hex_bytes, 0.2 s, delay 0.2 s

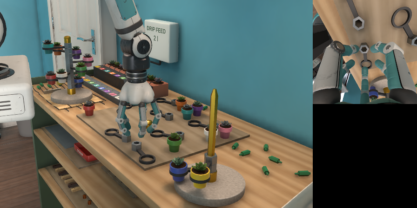R -55 423 992, 0 100 0, 83 0 -56, 54, tips 0 -35 146, 33 -11 147, 21 28 146, -20 28 147, -33 -11 147. Camera 504, 0 33 94, 100 0 0

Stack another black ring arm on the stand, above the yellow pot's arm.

80B8058E5800800800A89800800800800800800800800800800800800800800800
